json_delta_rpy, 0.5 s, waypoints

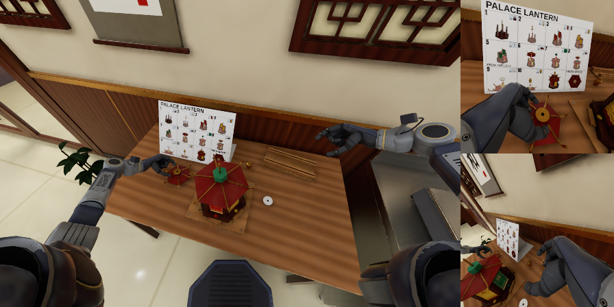R 488 -321 331, -11 78 -61, 99 14 0, 41, tips 15 8 125, 15 85 125, 7 43 74, -10 40 66, -21 39 59. L 560 297 71, -9 -70 -71, -99 13 0, 33, tips 15 -14 124, 15 -80 125, 6 -44 75, -10 -40 66, -21 -39 59. Base. Camera 110 0 740, 64 0 -77, 1 -100 0

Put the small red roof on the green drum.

{"right": {"position": {"x": 0.1, "y": -0.1, "z": 0.0}, "thumb": {"thumb_x": 0.0, "thumb_y": -0.3, "thumb_z": 0.0}, "index": {"index_x": 0.0, "index_y": 0.1, "index_z": 0.0}, "middle": {"middle_x": 0.0, "middle_y": 0.0, "middle_z": 0.1}, "ring": {"ring_x": 0.0, "ring_y": -0.1, "ring_z": 0.0}, "little": {"little_x": 0.2, "little_y": 0.0, "little_z": 0.1}}, "left": {"position": {"x": 6.0, "y": -16.4, "z": -29.1}, "rotation": {"roll": 0.0, "pitch": 0.0, "yaw": 0.5}, "thumb": {"thumb_x": 0.1, "thumb_y": 0.3, "thumb_z": 0.0}, "index": {"index_x": 0.0, "index_y": -0.2, "index_z": 0.0}, "middle": {"middle_x": 0.0, "middle_y": -0.1, "middle_z": -0.4}, "ring": {"ring_x": 0.0, "ring_y": -0.1, "ring_z": 0.5}, "little": {"little_x": -0.5, "little_y": 0.0, "little_z": 0.1}}, "base": {"forward": -0.1, "left": 0.0, "turn_left": 0.0}}
